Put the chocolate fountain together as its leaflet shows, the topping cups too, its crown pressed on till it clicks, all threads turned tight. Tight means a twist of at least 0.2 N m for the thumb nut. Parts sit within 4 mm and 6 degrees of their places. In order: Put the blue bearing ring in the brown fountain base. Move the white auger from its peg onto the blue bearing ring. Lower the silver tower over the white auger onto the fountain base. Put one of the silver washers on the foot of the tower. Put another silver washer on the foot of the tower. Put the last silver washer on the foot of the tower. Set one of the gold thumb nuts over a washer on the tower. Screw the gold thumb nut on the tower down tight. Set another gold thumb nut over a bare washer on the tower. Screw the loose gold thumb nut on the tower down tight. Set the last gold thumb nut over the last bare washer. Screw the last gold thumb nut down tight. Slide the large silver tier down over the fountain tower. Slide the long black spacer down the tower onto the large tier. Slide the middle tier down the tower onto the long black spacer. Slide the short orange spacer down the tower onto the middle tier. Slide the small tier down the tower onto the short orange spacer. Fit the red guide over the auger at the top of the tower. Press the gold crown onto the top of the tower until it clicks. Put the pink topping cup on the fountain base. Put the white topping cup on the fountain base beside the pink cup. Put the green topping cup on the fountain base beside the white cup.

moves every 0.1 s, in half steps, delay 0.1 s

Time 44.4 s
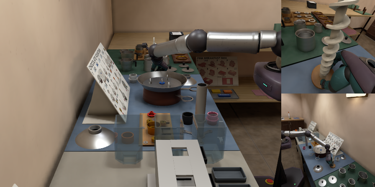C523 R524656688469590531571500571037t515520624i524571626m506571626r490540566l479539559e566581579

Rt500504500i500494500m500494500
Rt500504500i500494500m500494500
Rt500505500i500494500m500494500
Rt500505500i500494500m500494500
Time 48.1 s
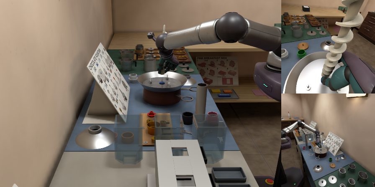C523 R530628614469590531571500570020t515527624i524561625m506562625r489543555l478542551e580555510

hold
hold
hold
hold
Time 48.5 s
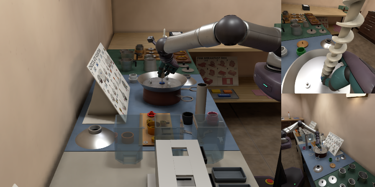C523 R530631614469590531571500570020t515527624i524561625m506562625r489543555l478542551e579556510

hold
hold
R502500502
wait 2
R501500504498500498500
R503500507495500495500
R503502507
R503504505495500495500
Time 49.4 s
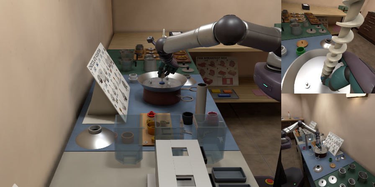C523 R530631614471591529571500570020t515527624i524561625m506562625r489543555l478542551e579556512

R502508502
R502514502
R502522502
R502530502
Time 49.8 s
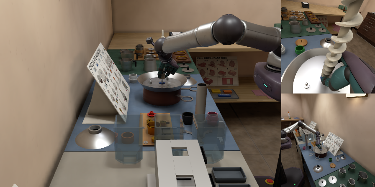C523 R530633614472592528571500570020t515527624i524561625m506562625r489543555l478542551e578556513

R502530500
R502526500
R502516500
hold
